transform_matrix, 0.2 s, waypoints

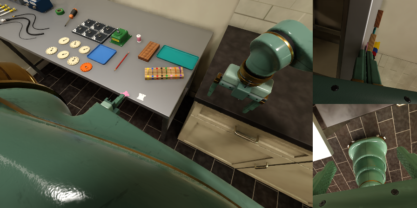R 405 -47 219, 0 0 -100, 0 -100 0, 110. L 304 379 10, 98 7 -18, 18 1 98, 0. Camera 91 35 606, 40 25 -88, 53 -85 0
right matrix: 1.000 0.000 -0.001 0.405 0.000 -1.000 -0.001 -0.047 -0.001 0.001 -1.000 0.219; gripper: 0.110
left matrix: -0.071 0.176 0.982 0.304 0.997 0.009 0.071 0.379 0.004 0.984 -0.177 0.010; gripper: 0.000

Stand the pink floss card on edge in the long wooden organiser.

right matrix: 1.000 0.000 -0.001 0.405 0.000 -1.000 0.000 -0.047 -0.001 0.000 -1.000 0.219
left matrix: -0.042 0.240 0.970 0.316 0.996 -0.067 0.060 0.372 0.079 0.968 -0.236 0.033
